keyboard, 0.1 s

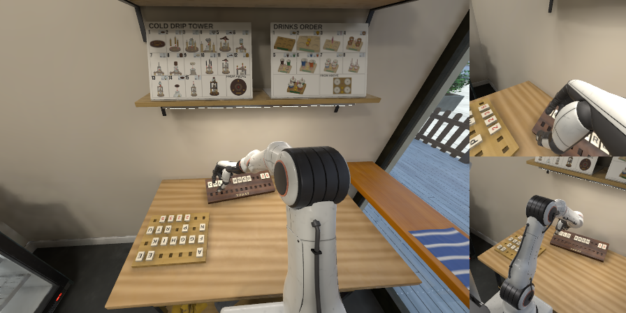R -97 619 634, -42 90 -13, -48 -10 87, 27, tips 21 33 177, 21 100 178, 9 62 105, -14 57 93, -31 55 84. Base. Camera 805, 0 57 83, 100 0 0

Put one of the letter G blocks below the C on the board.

> a11 f3 s25 k4 l2
